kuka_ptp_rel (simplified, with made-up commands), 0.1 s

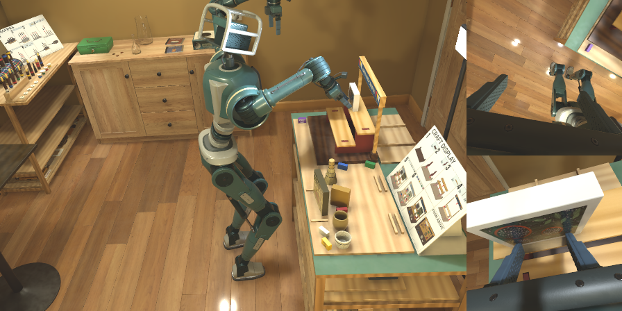R joints 117 5 -127 92 -107 63 108, 577 -37 994, 65 -17 -74, -25 -97 1, 66. L joints -2 132 32 96 138 -107 27, 332 334 1274, 0 0 -100, 0 -100 0, 110. Torso joints 390. Base. Camera -252 -1645 2014, 12 80 -59, 97 -21 -9

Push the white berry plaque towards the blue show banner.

R: PTP_REL {A1 -0.35, A2 0.04, A3 -0.02, A4 -1.19, A5 0.20, A6 -0.36, A7 -1.08}
